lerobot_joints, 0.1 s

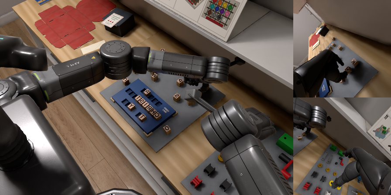R joints 132 58 -111 128 -103 74 -108, 434 -212 1032, 0 0 -100, 100 0 0, 96, tips 15 -12 123, 21 106 124, 4 106 125, -13 107 122, -28 104 102. L joints 84 0 -88 51 50 -107 123, 599 70 845, 0 0 -100, -26 -97 0, 11, tips 15 -29 124, 15 -65 125, 7 -44 74, -10 -40 66, -21 -39 60. Torso joints 250. Base. Camera 115 -338 1612, 32 52 -79, 77 -63 -11
{"right_j1.pos": 131.6, "right_j2.pos": 58.4, "right_j3.pos": -111.0, "right_j4.pos": 128.1, "right_j5.pos": -103.3, "right_j6.pos": 73.8, "right_j7.pos": -108.4, "right_grip.pos": 100, "right_thumb_x.pos": 15.0, "right_thumb_y.pos": -12.0, "right_thumb_z.pos": 123.1, "right_index_x.pos": 21.1, "right_index_y.pos": 105.6, "right_index_z.pos": 124.2, "right_middle_x.pos": 4.0, "right_middle_y.pos": 106.3, "right_middle_z.pos": 125.3, "right_ring_x.pos": -12.5, "right_ring_y.pos": 106.7, "right_ring_z.pos": 121.6, "right_little_x.pos": -28.1, "right_little_y.pos": 104.4, "right_little_z.pos": 102.2, "left_j1.pos": 84.2, "left_j2.pos": -0.5, "left_j3.pos": -87.7, "left_j4.pos": 51.2, "left_j5.pos": 50.3, "left_j6.pos": -107.1, "left_j7.pos": 123.3, "left_grip.pos": 11, "left_thumb_x.pos": 15.3, "left_thumb_y.pos": -28.6, "left_thumb_z.pos": 124.1, "left_index_x.pos": 15.5, "left_index_y.pos": -65.1, "left_index_z.pos": 125.4, "left_middle_x.pos": 6.6, "left_middle_y.pos": -43.5, "left_middle_z.pos": 74.2, "left_ring_x.pos": -9.7, "left_ring_y.pos": -40.1, "left_ring_z.pos": 65.8, "left_little_x.pos": -21.4, "left_little_y.pos": -39.3, "left_little_z.pos": 59.5, "t1.pos": 249.6, "forward.pos": 0.0, "left.pos": 0.0, "turn_left.pos": 0.0}

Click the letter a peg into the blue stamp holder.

{"right_j1.pos": 131.5, "right_j2.pos": 58.5, "right_j3.pos": -111.0, "right_j4.pos": 128.1, "right_j5.pos": -103.3, "right_j6.pos": 73.7, "right_j7.pos": -108.5, "right_grip.pos": 100, "right_thumb_x.pos": 14.9, "right_thumb_y.pos": -12.0, "right_thumb_z.pos": 123.1, "right_index_x.pos": 21.1, "right_index_y.pos": 105.6, "right_index_z.pos": 124.3, "right_middle_x.pos": 3.9, "right_middle_y.pos": 106.3, "right_middle_z.pos": 125.3, "right_ring_x.pos": -12.6, "right_ring_y.pos": 106.7, "right_ring_z.pos": 121.6, "right_little_x.pos": -28.2, "right_little_y.pos": 104.3, "right_little_z.pos": 102.2, "left_j1.pos": 83.9, "left_j2.pos": -0.6, "left_j3.pos": -87.8, "left_j4.pos": 51.1, "left_j5.pos": 50.0, "left_j6.pos": -106.7, "left_j7.pos": 123.6, "left_grip.pos": 11, "left_thumb_x.pos": 15.4, "left_thumb_y.pos": -28.6, "left_thumb_z.pos": 124.2, "left_index_x.pos": 15.4, "left_index_y.pos": -64.9, "left_index_z.pos": 125.4, "left_middle_x.pos": 6.5, "left_middle_y.pos": -43.4, "left_middle_z.pos": 73.7, "left_ring_x.pos": -9.7, "left_ring_y.pos": -40.1, "left_ring_z.pos": 65.9, "left_little_x.pos": -21.3, "left_little_y.pos": -39.6, "left_little_z.pos": 58.8, "t1.pos": 249.6, "forward.pos": 0.1, "left.pos": 0.0, "turn_left.pos": 0.0}
